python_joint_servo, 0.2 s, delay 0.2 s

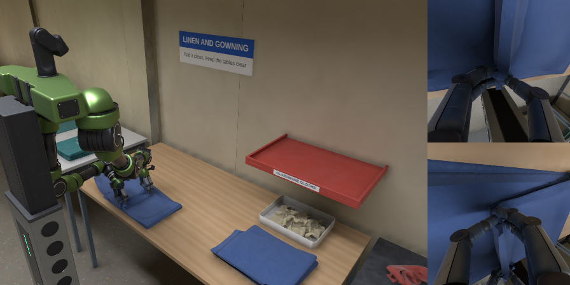R joints -42 37 43 15 -68 127, 515 160 42, 0 -36 -93, 1 -93 36, 0, tips 0 -8 143, 12 5 147, -12 9 146. L joints 17 -15 103 59 -103 79, 349 158 42, 1 -36 -93, 2 -93 36, 1, tips 0 10 142, 12 -8 145, -12 -8 144. Torso joints 690. Base. Camera -404 -1189 1107, 67 61 -43, 67 -74 1
right.servo_j([-0.738, 0.643, 0.750, 0.266, -1.180, 2.222])
right.gripper.move(0.000)
right.move_thumb(0.000, -0.008, 0.143)
right.move_index(0.012, 0.005, 0.147)
right.move_middle(-0.012, 0.009, 0.146)
left.servo_j([0.301, -0.270, 1.793, 1.036, -1.793, 1.387])
left.gripper.move(0.001)
left.move_thumb(0.000, 0.010, 0.142)
left.move_index(0.012, -0.008, 0.145)
left.move_middle(-0.012, -0.008, 0.144)
torso.move(0.690)
base.move(0.000, 0.000, 0.000)

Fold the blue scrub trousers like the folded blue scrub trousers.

right.servo_j([-0.726, 0.620, 0.791, 0.303, -1.177, 2.200])
right.gripper.move(0.054)
right.move_thumb(0.000, -0.040, 0.145)
right.move_index(0.012, 0.035, 0.147)
right.move_middle(-0.012, 0.037, 0.147)
left.servo_j([0.277, -0.277, 1.818, 1.001, -1.774, 1.407])
left.gripper.move(0.058)
left.move_thumb(0.000, 0.042, 0.145)
left.move_index(0.012, -0.035, 0.147)
left.move_middle(-0.012, -0.040, 0.147)
